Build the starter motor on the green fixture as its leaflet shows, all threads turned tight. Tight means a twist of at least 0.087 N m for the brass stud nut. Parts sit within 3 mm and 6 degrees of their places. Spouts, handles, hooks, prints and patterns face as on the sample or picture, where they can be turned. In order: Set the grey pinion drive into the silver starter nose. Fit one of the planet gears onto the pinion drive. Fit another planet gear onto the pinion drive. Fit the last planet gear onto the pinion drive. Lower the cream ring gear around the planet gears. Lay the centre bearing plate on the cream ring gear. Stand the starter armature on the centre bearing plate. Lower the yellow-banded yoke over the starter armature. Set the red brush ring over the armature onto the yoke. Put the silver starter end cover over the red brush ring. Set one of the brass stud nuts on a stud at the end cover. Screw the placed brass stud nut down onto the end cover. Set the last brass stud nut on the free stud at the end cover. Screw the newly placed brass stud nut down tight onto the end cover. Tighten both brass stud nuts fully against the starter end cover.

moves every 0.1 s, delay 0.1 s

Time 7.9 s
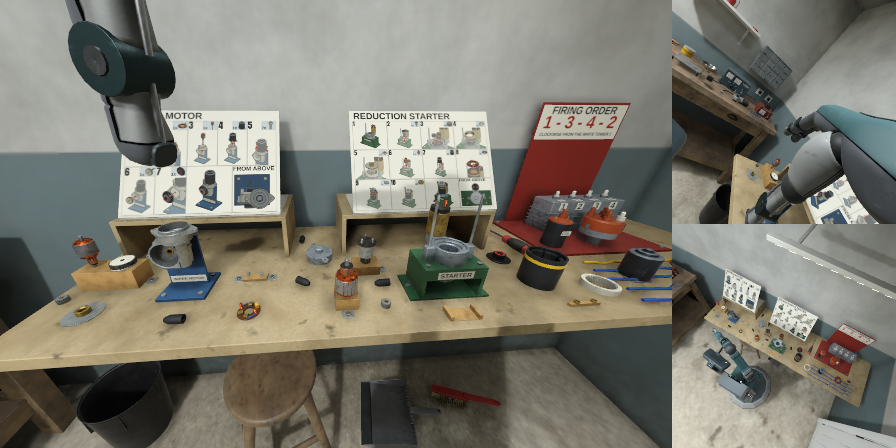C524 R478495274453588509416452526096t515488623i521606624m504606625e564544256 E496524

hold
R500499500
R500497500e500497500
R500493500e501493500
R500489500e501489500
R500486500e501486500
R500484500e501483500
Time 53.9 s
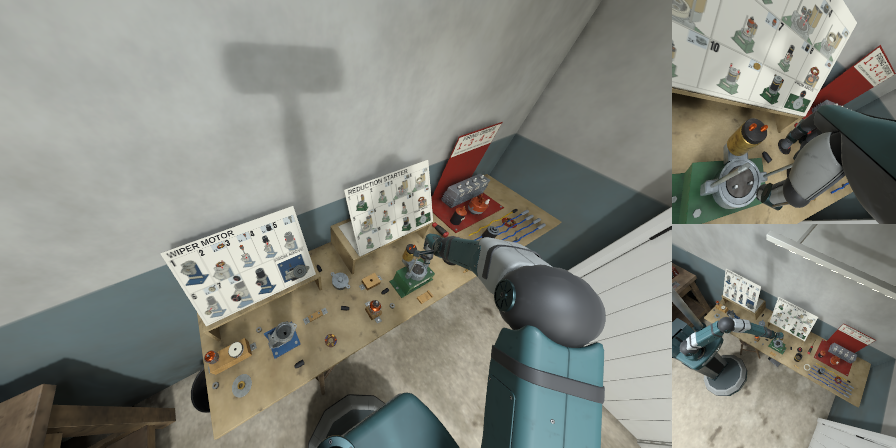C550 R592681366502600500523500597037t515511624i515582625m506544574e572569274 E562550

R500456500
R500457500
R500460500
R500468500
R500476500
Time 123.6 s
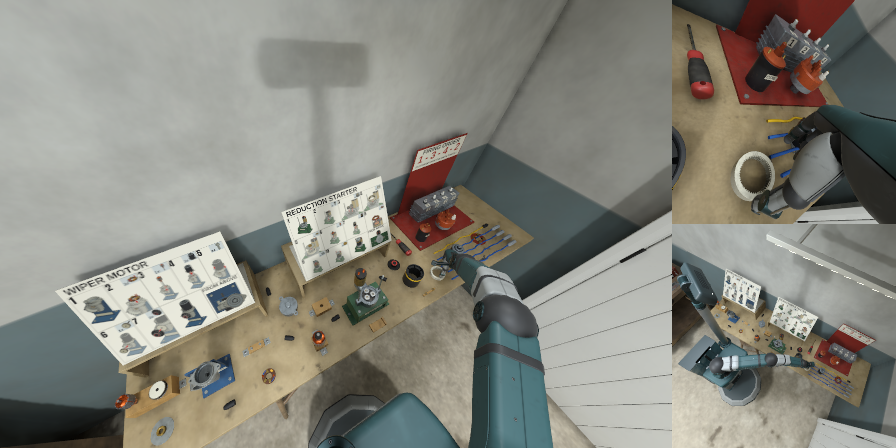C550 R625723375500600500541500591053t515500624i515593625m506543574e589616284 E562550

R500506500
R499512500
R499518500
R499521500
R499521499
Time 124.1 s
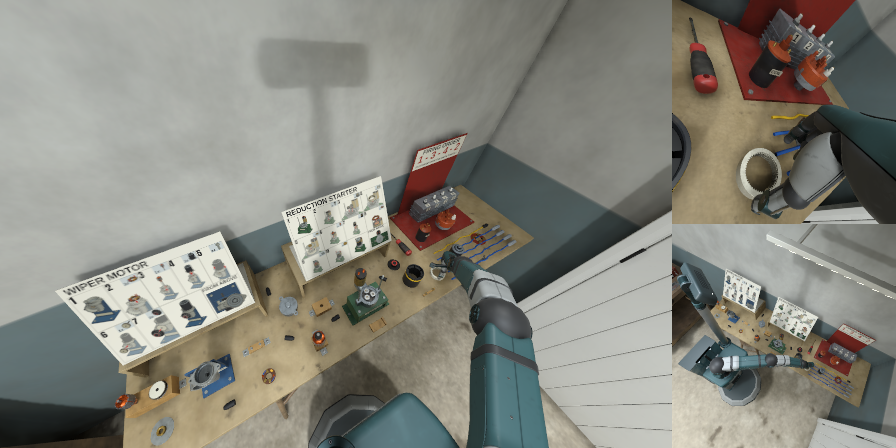C550 R625730375500600500541500591053t515500624i515593625m506543574e588623284 E562550

R499518499
R500514500
R500511500
R500506500
hold
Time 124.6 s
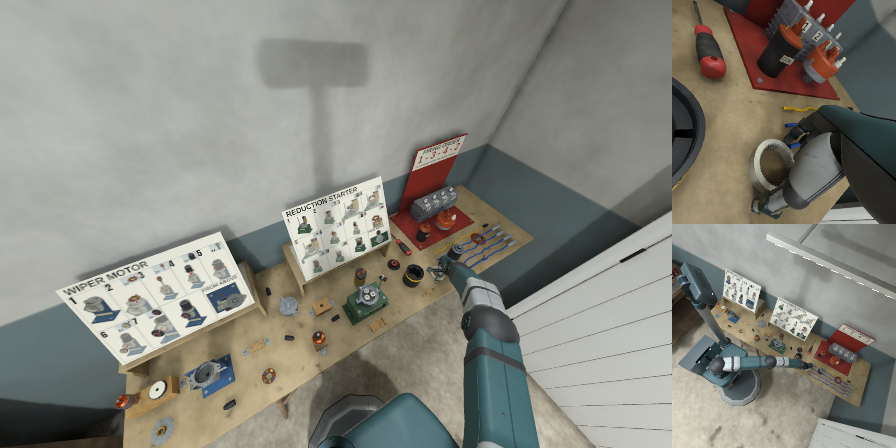C550 R625737375500600500541500591053t515500624i515593625m506543574e588630283 E562550

hold
Rt500506500i500494500
hold
Rt500505500i500494500
Rt500505500i500494500
Rt500505500i500494500
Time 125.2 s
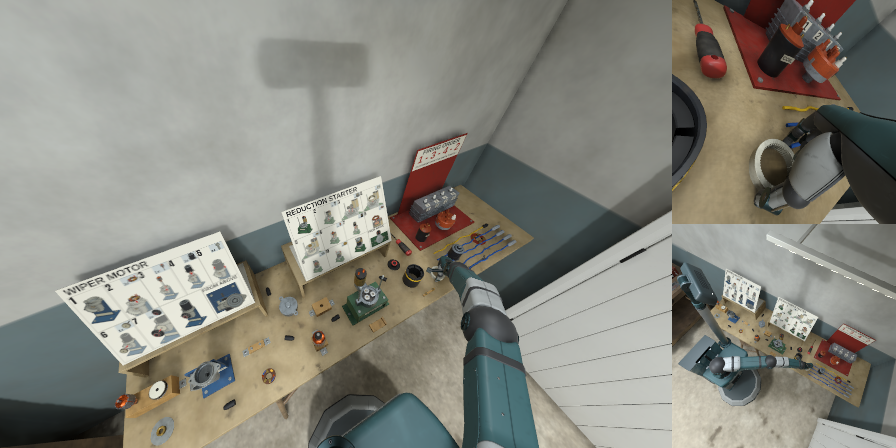C550 R625737375500600500541500591043t515506624i515586625m506543574e588630283 E562550

Rt500501500i500499500
Rt500505500i500494500m500500499
Rt501511500i501489500m500500497
Rt500514500i501486500
Rm500500497
Rt500515499i501486499m500500497
Rt501514499m500500497
Rm500500497
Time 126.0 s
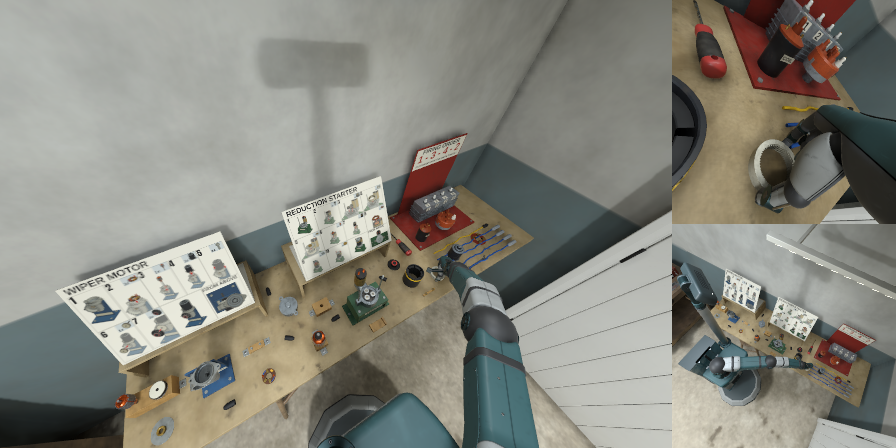C550 R625737375500600500541500591041t515508624i515584625m506543569e588630283 E562550

R500499500
R500493500m500500497
R500485500
R500476500t501515499m500500497
R500472499
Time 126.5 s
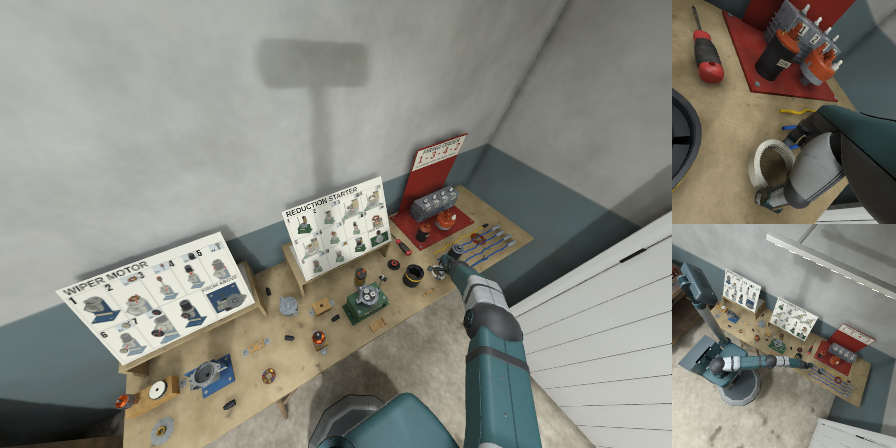C550 R625731375500600500541500591041t515508624i515584625m506544565e588624284 E562550

R500474500
R499480500m500501498
R499489500
hold
hold
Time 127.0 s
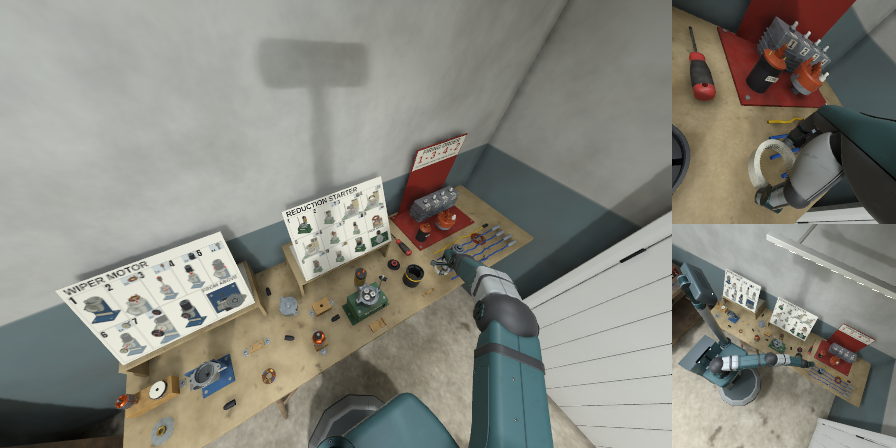C550 R624723375500600500541500591042t515508624i515584625m506545563e588615284 E562550

hold
R500492500
R500482500
R501469500
R500461499
R500454499
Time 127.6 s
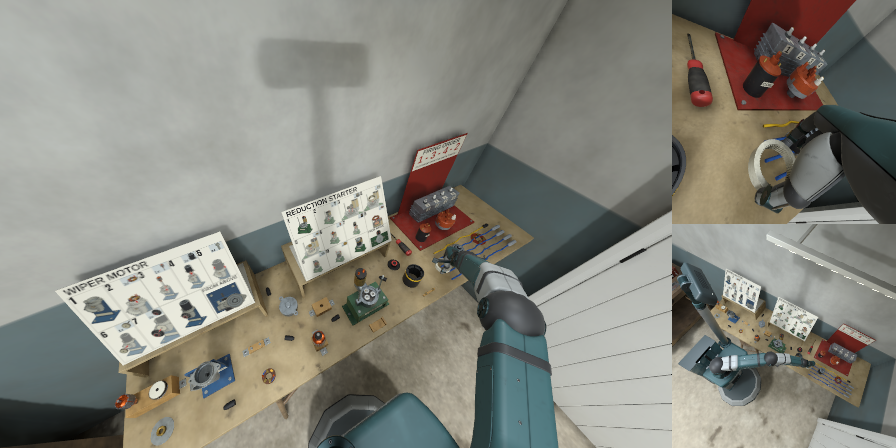C550 R625714375500600500541500591042t515508624i515584625m506545563e588605283 E562550

R497451499499500501500
R490450496
R479454493500498501500
R467462488500496500500
R459469484499495500500
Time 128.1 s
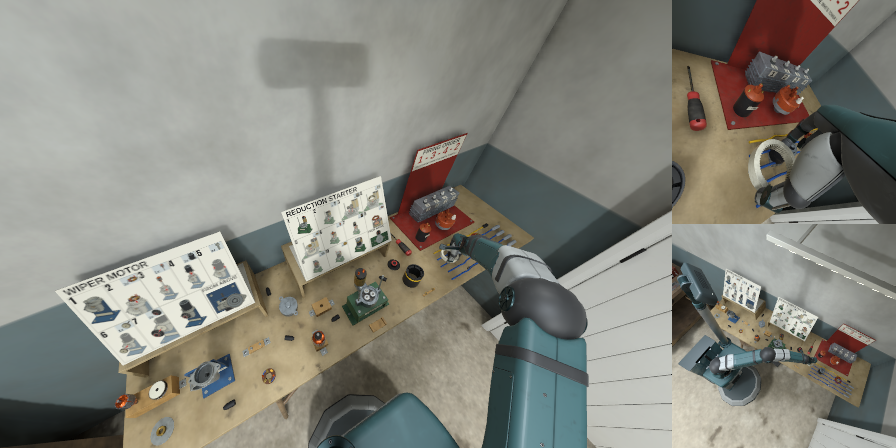C550 R618690372499600500539500592042t515508624i515584625m506545563e583583278 E562550

R455473483499494500500
R453474483499494500500
R452474483500493500500
R452475483499493500500
R456476484499494501500
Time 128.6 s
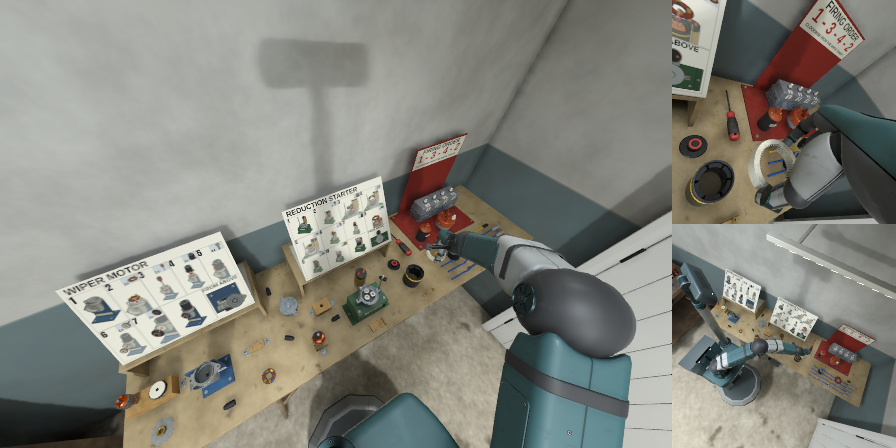C550 R596676363500600501529500596042t515508624i515584625m506545563e571564270 E562550

R461479486499494501500
R469484490500495500500
R478490493
R489495497499499501500
hold
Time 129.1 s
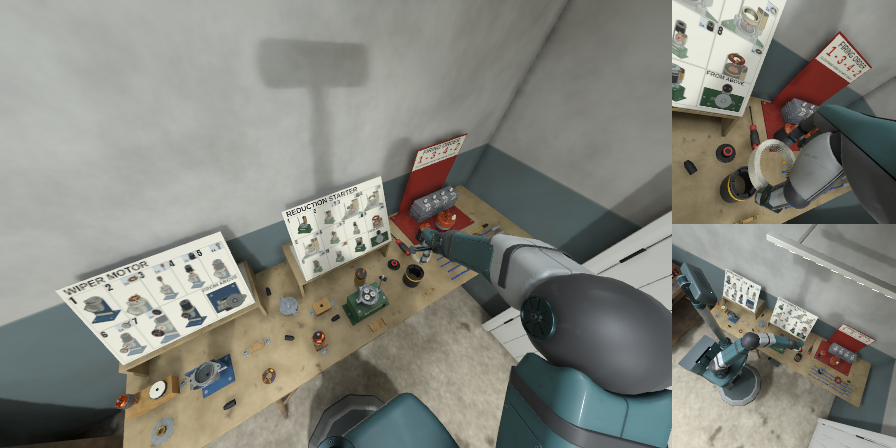C550 R580668357499600500521500598042t515508624i515584625m506545563e565556264 E562550

hold
hold
hold
hold
B496500500
B486500500
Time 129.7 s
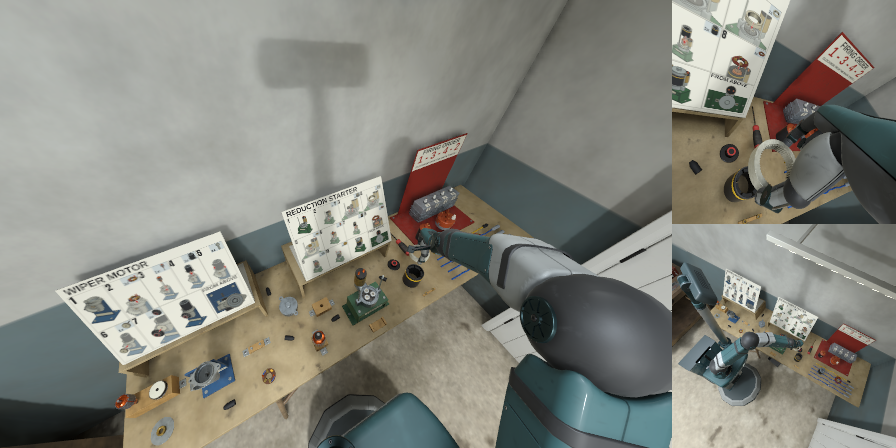C550 R580667357499600499521501598042t515508624i515584625m506545563e565556264 E562550

R499499499 B471500500
B456500500
R497498498501499499500 B445500501
B440500501
B439500500
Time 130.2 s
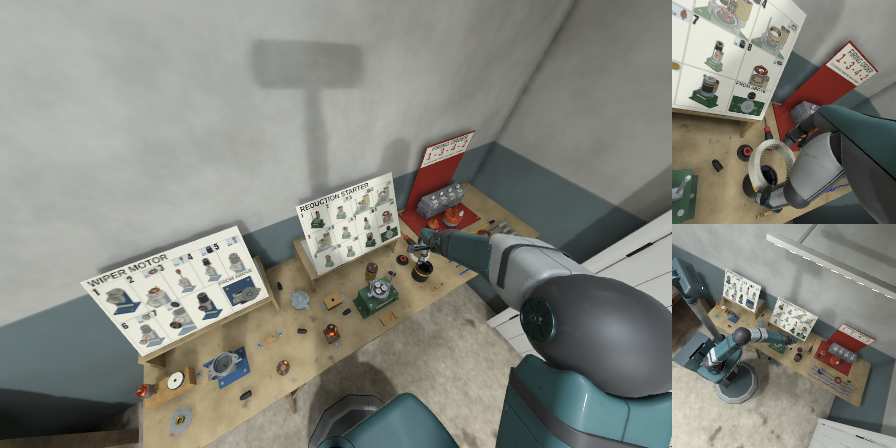C550 R579667357499600500520500598042t515508624i515584625m506545563e562556262 E562550

B443500500
B451500500
B463500500
B477500500
hold
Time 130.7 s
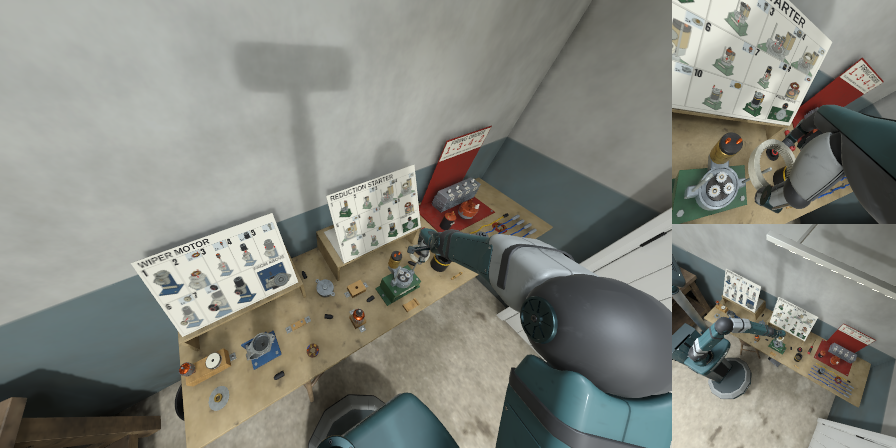C550 R580667358500600500520500598042t515508624i515584625m506545563e565556264 E562550

hold
hold
hold
hold
hold
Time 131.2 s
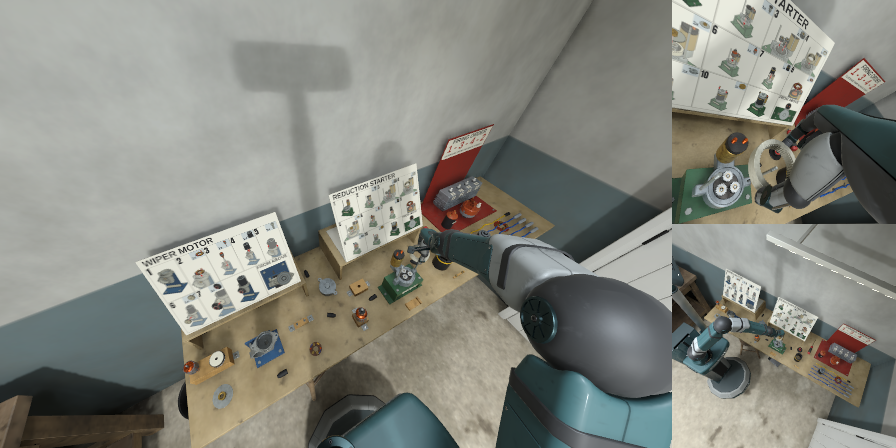C550 R580667357499600500520500598042t515508624i515584625m506545563e565556264 E562550

hold
R500508502
R498516503t500514499
R497525504
R498530504
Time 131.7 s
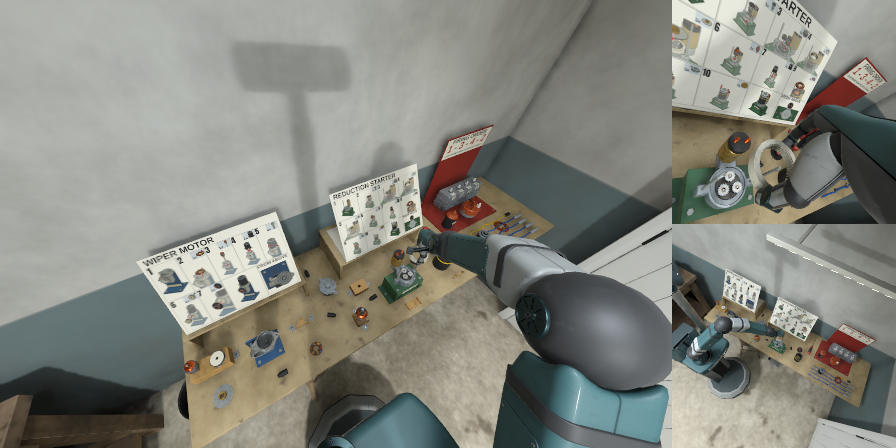C550 R579672358499600500520500598042t515508624i515584625m506545563e566559267 E562550

R499530502
R500525501
R500522500
R500521500
R500521500
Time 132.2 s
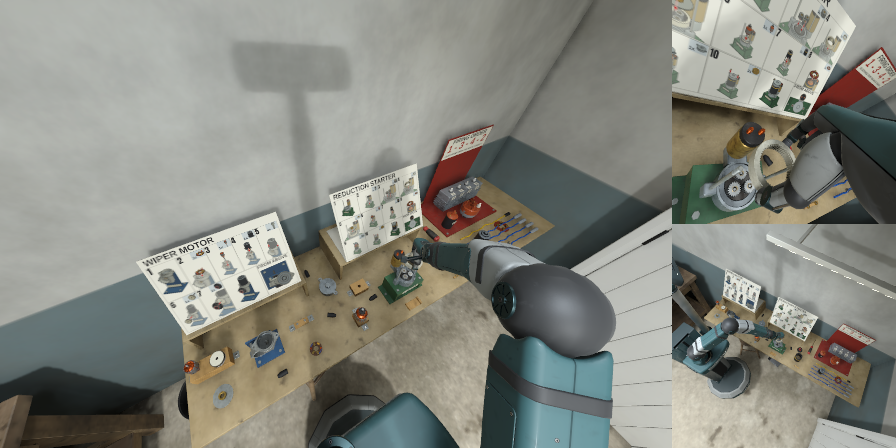C550 R579686359499600500520501598042t515508624i515584625m506545563e566567274 E562550

R500520499
R500520499
R500521499
R500521500
R500520500
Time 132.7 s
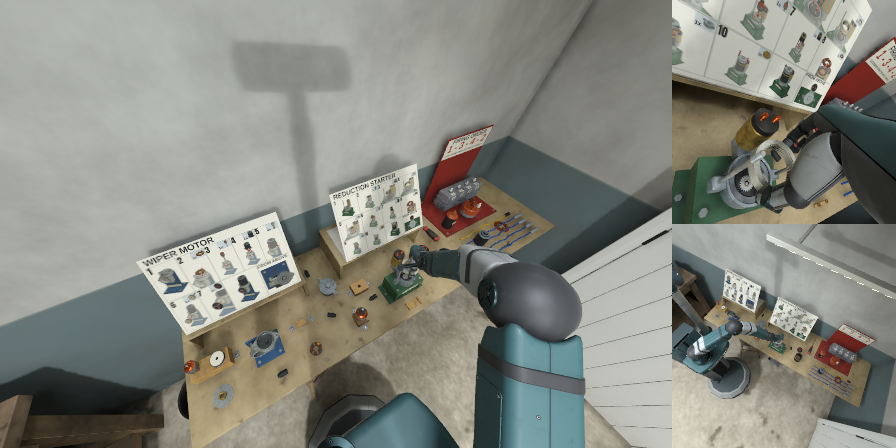C550 R579696359499600500520500598042t515508624i515584625m506545563e567574278 E562550

R500519500
R500516500
R500510500
hold
hold
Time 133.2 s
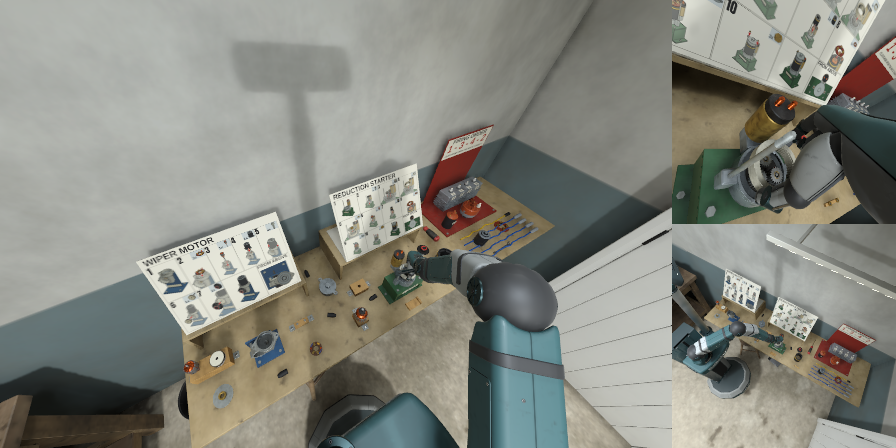C550 R579704359499600500520500598042t515508624i515584625m506545563e568579281 E562550

R500499499
hold
R500502499501499499500
R499505498
R499508498
R500508499
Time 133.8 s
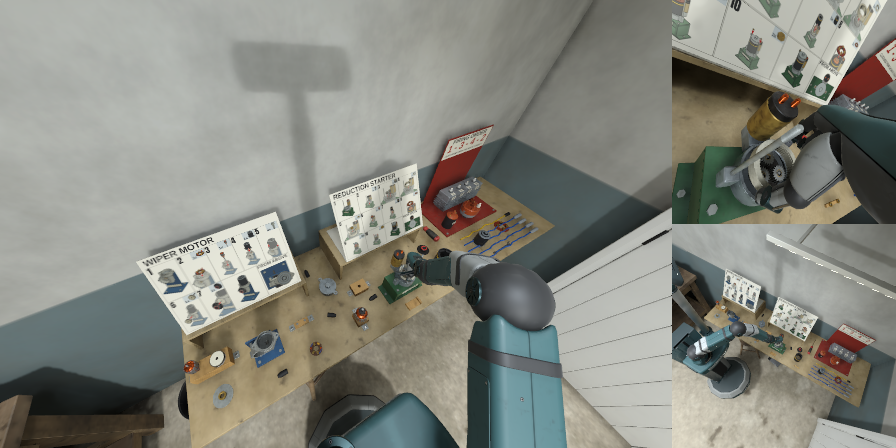C550 R578706359500600501519499598042t515508624i515584625m506545563e568580281 E562550

R500508500
R500507500
R500505500
hold
hold
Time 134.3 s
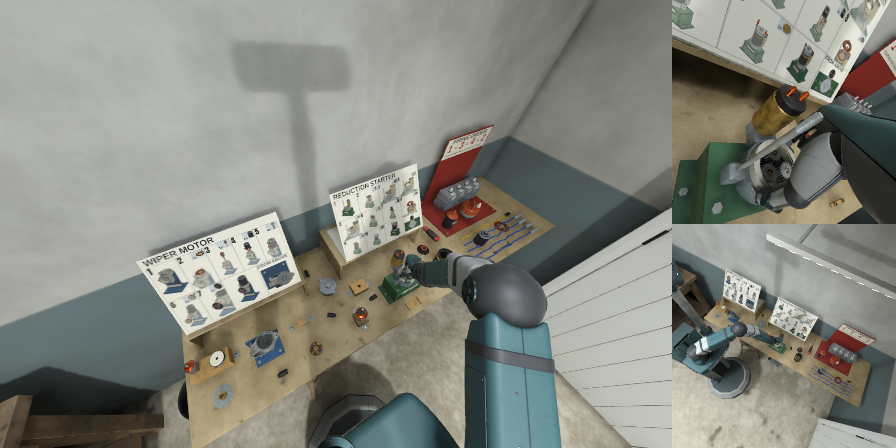C550 R578709359500600501519499598043t515507624i515585625m506545563e568583282 E562550

hold
Rt500507500i500493500
Rt499500500i500499500
Rt500498500i500502500
Rt500496500i500504500
Rt500495500i500506500m500499503
Rm500499506
Rt500499500m500500507
Rt501500500m500500506
Rm500500505
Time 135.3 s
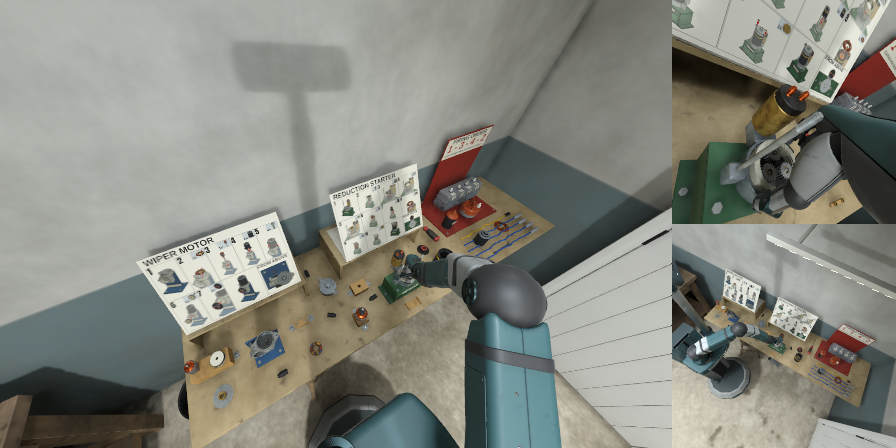C550 R578709359500600501519499598051t515502624i515591625m506544570e568583282 E562550

Rm500500504
R500496500
R500491500
R500483499
R500476499
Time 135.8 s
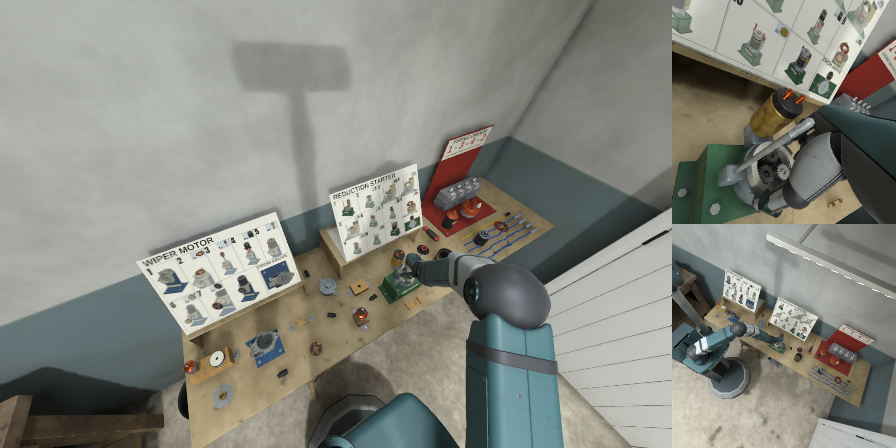C550 R578706359500600501519499598051t515502624i515591625m506544574e568580281 E562550

R500469500
R500466500
R500464500
R500464500
R500465499
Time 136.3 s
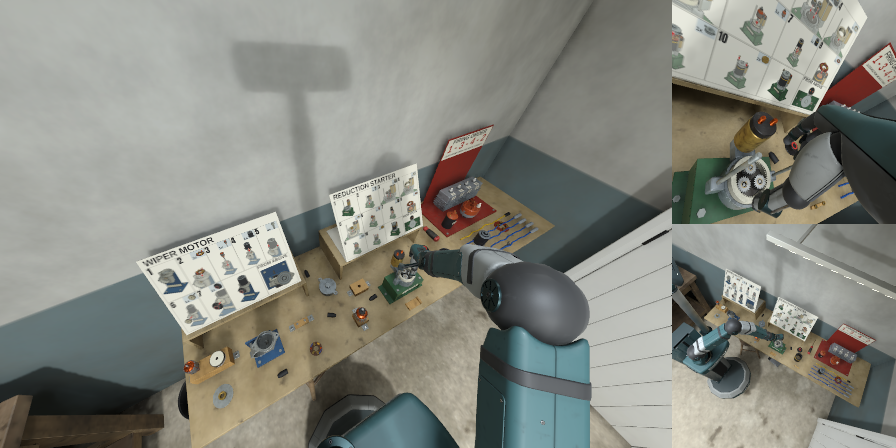C550 R578688359500600501519499598051t515502624i515591625m506544574e566568274 E562550

R500466500
R500470500
R500478500
R500487500
R500494500
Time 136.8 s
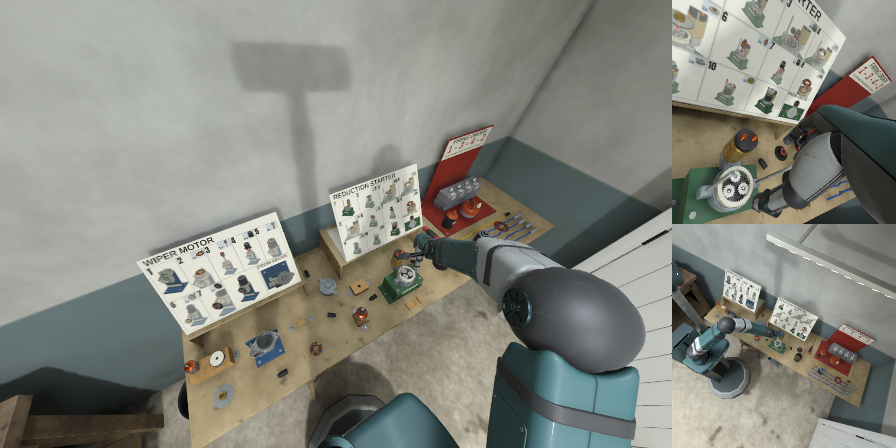C550 R578675359500600501519499598051t515502624i515591625m506544574e565560268 E562550

hold
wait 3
Rt500497500i501504500
Rt500492500i501509500
Rt500488499i501511499
Rt500489498i500509498
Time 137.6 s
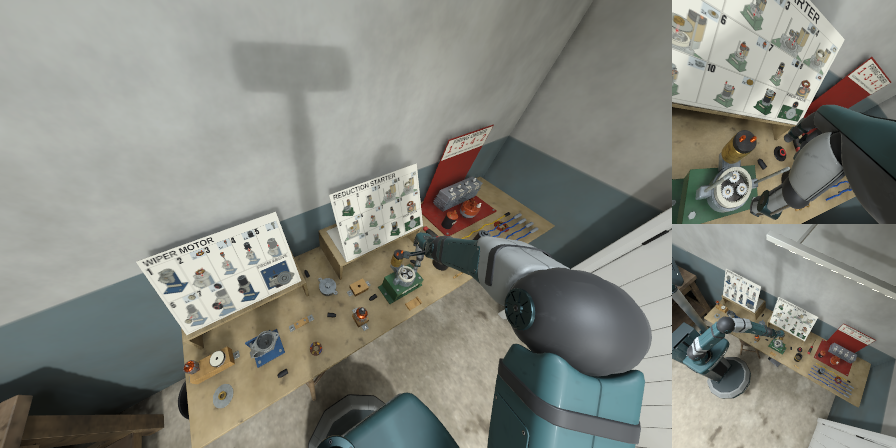C550 R578675359500600501519499598063t515494624i516601625m506544574e565560268 E562550

Rt500493499
hold
hold
hold
R494501495500499500500t500507502i500495502
R487502490500498500500t500516501i500482497
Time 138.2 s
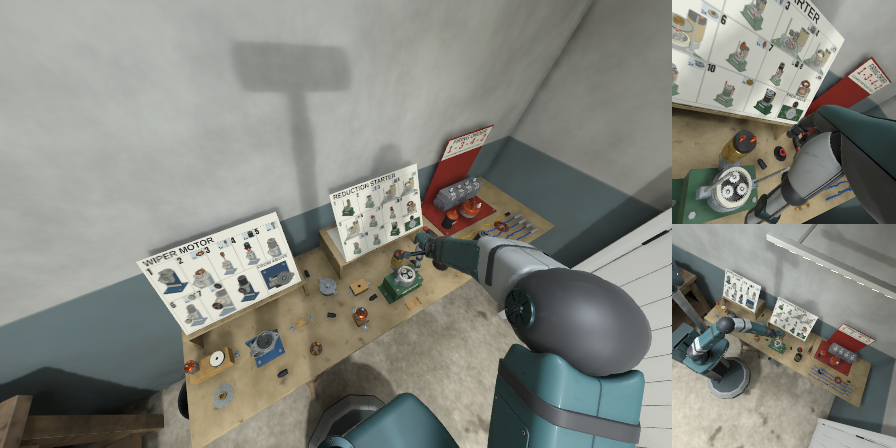C550 R577675358500600501518499598070t515489623i515604624m506544574e565560267 E562550

R477502483500496500500t500515500i500483498
R469504477500495500500t500511496i500488493
R462505472499493500500t500509491i501488484
R457506469499492500500t501512484i501489486
R455505468499491500500t501510486i501491491
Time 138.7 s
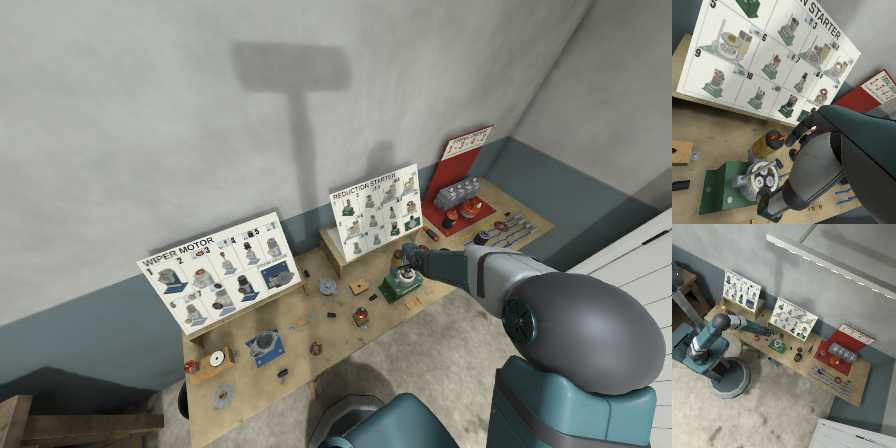C550 R562677346500600500508500600034t516511616i516577610m506544574e558555263 E562550

R454506467500491500500t500511491i500498498
R454506467500491500500t499503497i500496500
R454506468499490500500t500505499
R454506468499489500500t500500499i500498499
R454505468499489500500t501503500i500499500
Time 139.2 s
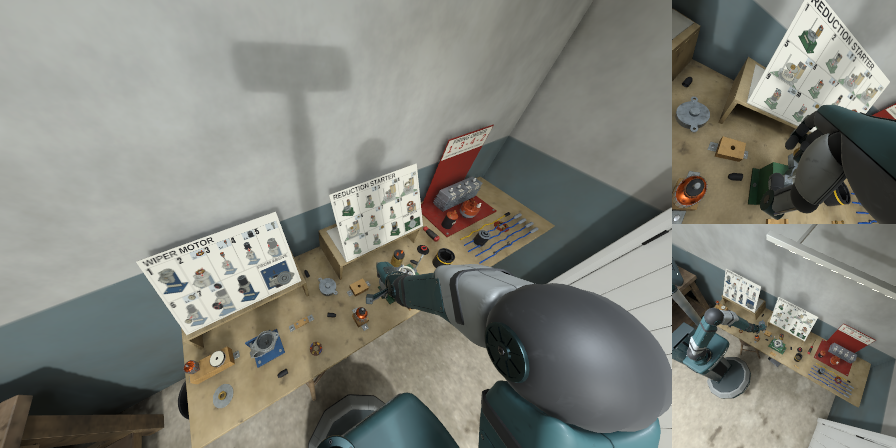C550 R539680329501600500490500600022t516521607i517572608m506544574e549550258 E562550

R457505470499490501500t500500499i500497499
R462504474500491501500t500501500i500500501
R471503480500493500500t500501500i500501500
R479502486500495500500
R488502492499497500500
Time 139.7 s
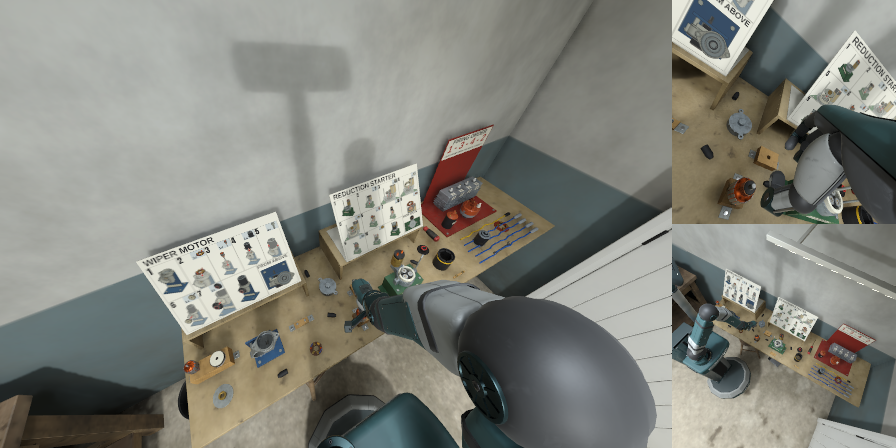C550 R523682317500600500476500597020t517522606i517572608m506544574e542549255 E562550

hold
hold
hold
hold
B496500500
B488500500
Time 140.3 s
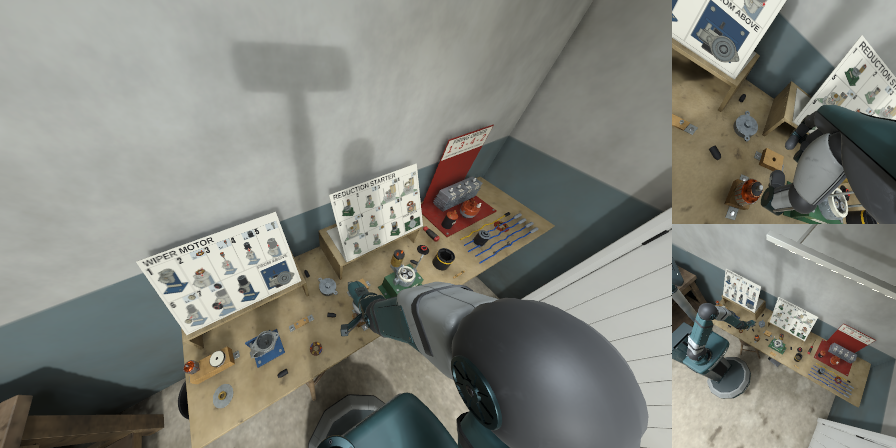C550 R522682316500600499475501597020t517523606i517572607m506544574e541549255 E562550

B479500500
B470500500
B462500500
B454500500
B447500500
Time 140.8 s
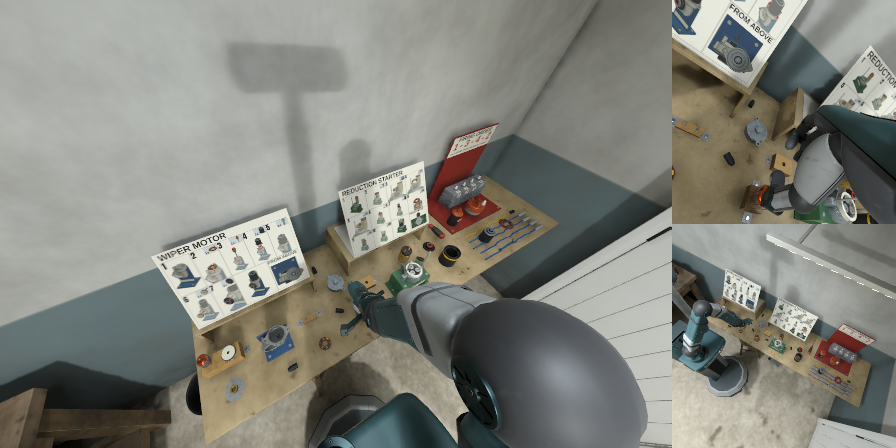C550 R521682316500600499475501597020t517523606i517572607m506544574e538549253 E562550

B441500500
B436500500
B432500500
B429500500
B427500500
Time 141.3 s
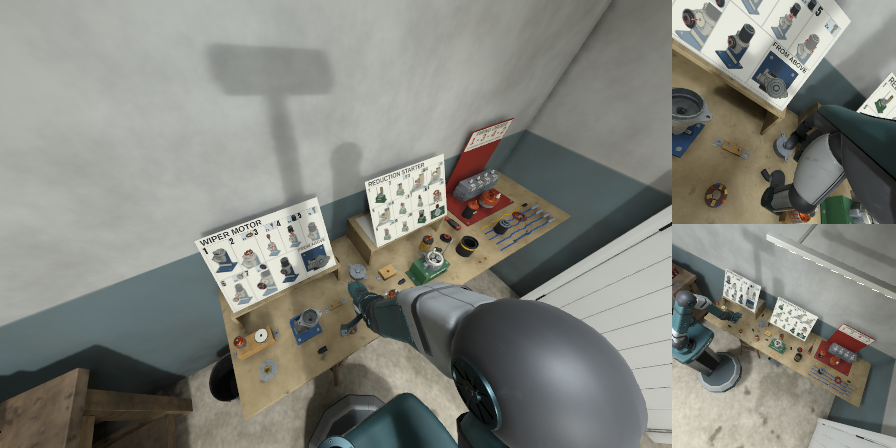C550 R521682316500600499475501597020t517523606i517572607m506544574e538549253 E562550

B427500501
B426500501
B428500500
B430500500
B433500500
